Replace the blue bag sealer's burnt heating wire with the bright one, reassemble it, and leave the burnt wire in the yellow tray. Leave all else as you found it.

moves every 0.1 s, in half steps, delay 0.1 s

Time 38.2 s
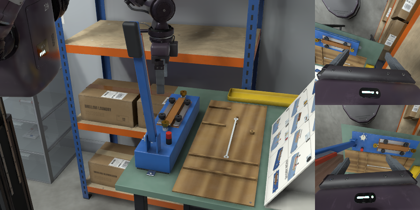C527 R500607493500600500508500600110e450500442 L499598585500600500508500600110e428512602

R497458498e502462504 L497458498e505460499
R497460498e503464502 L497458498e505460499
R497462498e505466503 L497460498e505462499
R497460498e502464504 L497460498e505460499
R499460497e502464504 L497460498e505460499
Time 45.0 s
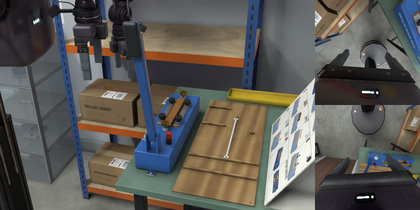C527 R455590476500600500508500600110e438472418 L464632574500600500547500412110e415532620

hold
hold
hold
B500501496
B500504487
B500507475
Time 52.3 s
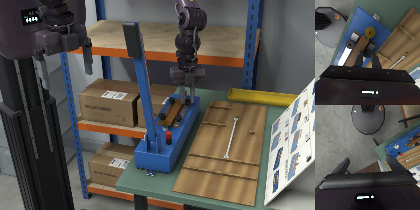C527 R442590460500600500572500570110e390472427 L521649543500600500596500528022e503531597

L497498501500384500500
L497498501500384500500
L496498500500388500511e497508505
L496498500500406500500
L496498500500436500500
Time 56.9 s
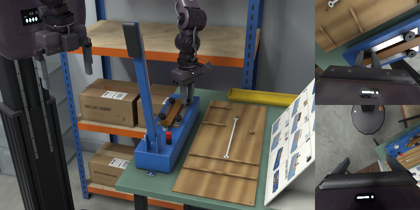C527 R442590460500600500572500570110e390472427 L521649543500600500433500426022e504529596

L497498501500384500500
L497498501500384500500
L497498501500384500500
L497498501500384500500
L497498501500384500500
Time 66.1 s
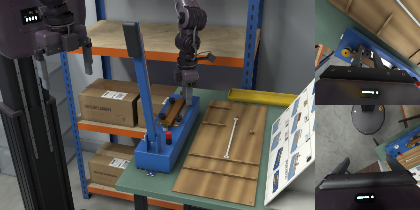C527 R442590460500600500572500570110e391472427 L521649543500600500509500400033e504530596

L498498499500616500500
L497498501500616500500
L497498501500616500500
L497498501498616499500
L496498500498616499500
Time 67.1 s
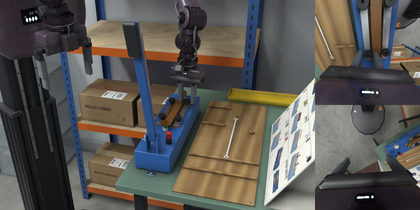C527 R442590460500600500572500570110e391472427 L521649543500600500416500555033e504529596

L497500501500522500500
L497498501
hold
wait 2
L497498501500450500500
L497498501500400500500e499508502
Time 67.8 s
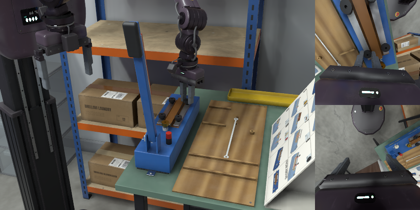C527 R442590460500600500572500570110e391472427 L521649543499600500429500570022e504529596

L497498501501386498500
L497498501501384498500
L497498501500384500500
L497498501500384500500
L497498501501384498500
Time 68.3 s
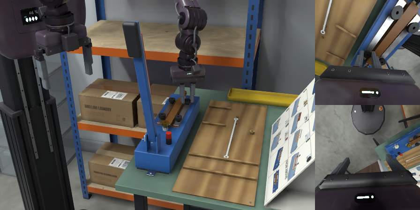C527 R442590460500600500572500570110e391472427 L521649543500600500404500473022e504529596

L497498501501384498500
L497498501500384500500
L497498501500384500500e499510502
L497498501500384500500
L497498501500384500500
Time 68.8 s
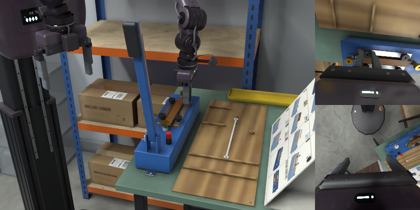C527 R442590460500600500572500570110e391472427 L521649543500600500483500402022e503530596

L497498501502384501500
L497498501502382501500
L497498501500382500500
L497498501500384500500
L497498501502386501500
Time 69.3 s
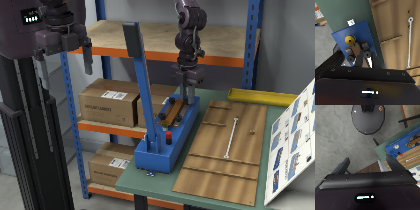C527 R442590460500600500572500570110e391472427 L521649543500600500582500442022e503530597

L497498501500384500500
L497498501500382500500
L497498501500384500500
L497498501500384500500e498508503
L497498501500384500500
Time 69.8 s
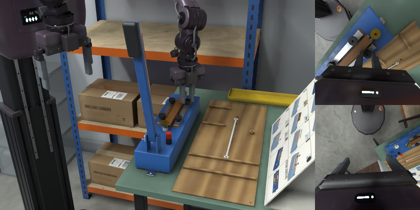C527 R442590460500600500572500570110e391472427 L521649543500600500588500548022e503530597

L497498501500384500500
L497498501500388500511
L497498501500408500500
L497498501500436500500
L497498501500488500500
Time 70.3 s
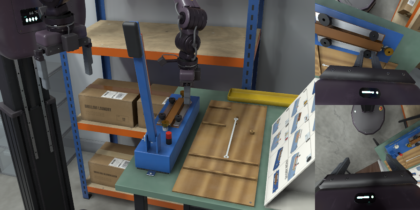C527 R442590460500600500572500570110e391472427 L521649543500600500502500600022e503531597

L497498501500542500500
L498498499500582500500
L497498498500606500500
L497498498500616500500
L498498499500616500500
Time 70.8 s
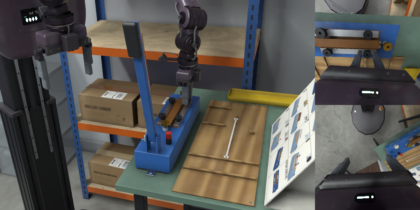C527 R442590461500600500572500570110e391472427 L521649543500600500545500589033e503531597

L497500501500616500500e498502503
L497498501500616500500
L498498499500616500500
L497498501500616500500
L497498501498616499500
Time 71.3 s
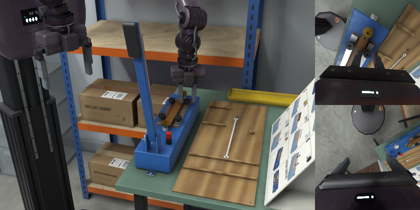C527 R442590461500600500572500570110e390472427 L521649543500600500600500498033e503531597

L497498501498616499500
L497498501500616500500
L498498499500616500500
L498498499500616500500
L497498501501616498500e498504503
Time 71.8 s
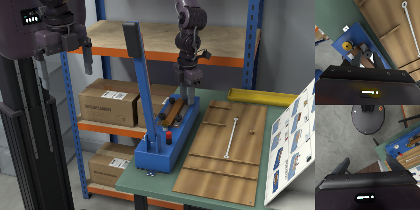C527 R442590460500600500572500570110e390472427 L521649543500600500541500409033e504530596

L496498500500616500500
L498498499500616500500
L497500501500616500500
L497500501498616499500
L498498499498616499500
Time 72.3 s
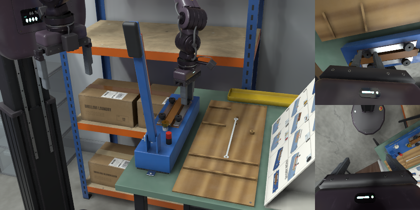C527 R442590461500600500572500570110e390472427 L521649543500600500436500423033e504530596

L497498501500616500500
L497498501500616500500
L497498501500616500480
L497498501500618500500
L496498500500608500500e498506503
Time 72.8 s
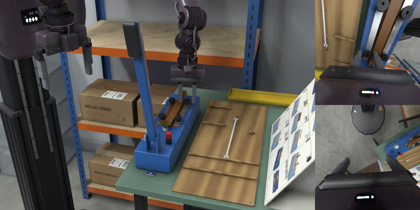C527 R442590460500600500572500570110e390472427 L521649543500600500403500525033e504529596

L496498500500566500500
L498498499
hold
L497498501500500500500
hold
hold
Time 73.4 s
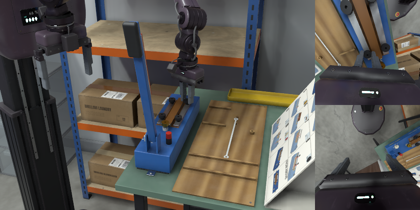C527 R442590460500600500572500570110e391472427 L521649543500600500428500570022e504529596

L497498501500450500500
L497498501500400500500
L497498501500388500500
L497498501501388498500
L497498501501388498500
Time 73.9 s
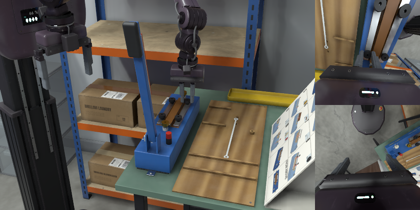C527 R442590460500600500572500570110e391472427 L521649543500600500400500507022e504529596

L497498501500388500500
L497498501500388500500
L497498501500388500500
L497498501500388500500
L497498501500388500500
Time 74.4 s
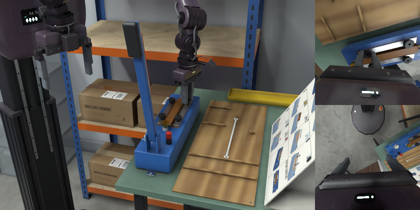C527 R442590460500600500572500570110e391472427 L521649543500600500447500415022e504529596

L496498500500388500500
L496498500500388500500
L496498500500388500500e498508503
L496498500500388500500
L496498500500388500500
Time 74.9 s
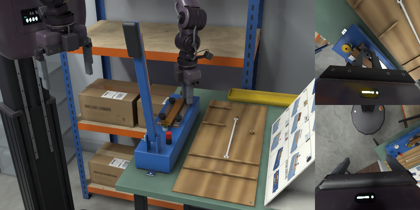C527 R442590460500600500572500570110e391472427 L521649543500600500550500414022e503530597

L496498500500388500500
L496498500500388500500
L497498501500388500500
L498498499500388500500
L498498499500388500500
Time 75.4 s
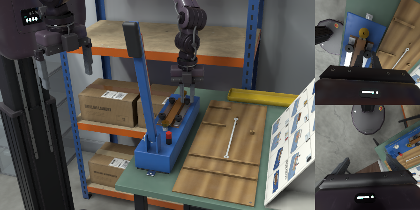C527 R442590460500600500572500570110e390472427 L521649543500600500600500504022e503530597

L498498499500388500500
L497498501500388500500
L497498501498388499500e498506503
L498496499498388499500
L498494499500386500500
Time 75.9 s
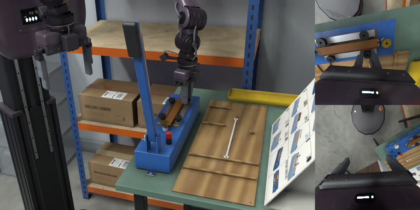C527 R442590460500600500572500570110e391472427 L521648543500600500543500590022e503531597

L497494501500392500500
L497496501500434500500
L497498501500478500500
hold
hold
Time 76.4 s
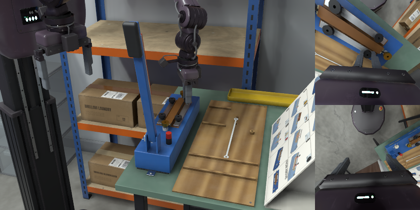C527 R442590460500600500572500570110e391472427 L521648543500600500482500598022e503531597

L497482501500518500500
L499466497500542500500
L507464488500570500500
L515472479500596500500
L526484467500608500500
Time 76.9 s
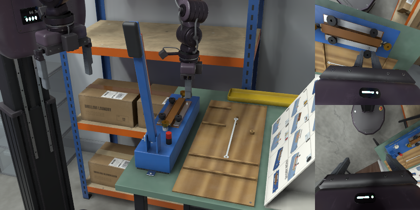C527 R442590461500600500572500570110e391472427 L522642541500600500523500597022e501529598

L534496457500610500500
L536500454501610498500
L536498454501610498500
L536496454500610500500
L535498456500608500500
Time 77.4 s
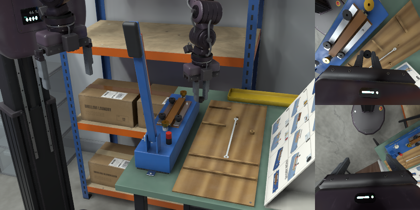C527 R442590460500600500572500570110e391472427 L532641529499600500596501527022e509536591

L531502458499610497500
L528508463499610497500
L522520474500610500500
L514534480500610500500e520514470
L506546490498610499500e513512478
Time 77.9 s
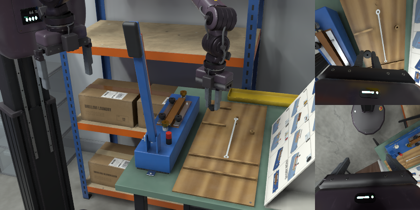C527 R442590460500600500572500570110e391472427 L541645519499600500571501429022e516544582

L502550497499608497500
L495554501501606498500
L497552501500598500500
L498544499498570499500
L497534501498538499500
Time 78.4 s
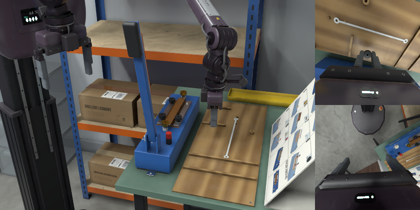C527 R442590461500600500572500570110e391472427 L541659518500600501481501402022e518549576

L497528501500516500500
L497526501
L496516500
L497504501498500499512
hold
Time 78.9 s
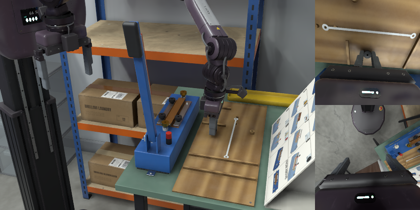C527 R442590460500600500572500570110e391472427 L541666518500600500470500405022e519552574

L497500501500500500500
hold
hold
hold
hold
hold
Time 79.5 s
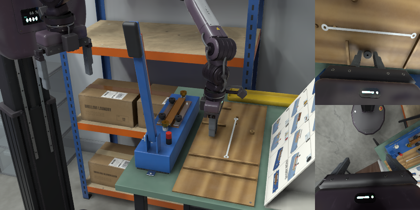C527 R442590460500600500572500570110e391472427 L541666518500600500470500405034e519552574

hold
L498474499500510500500
L498446499500524500500
L497416501500552500500
L489400507500580500500
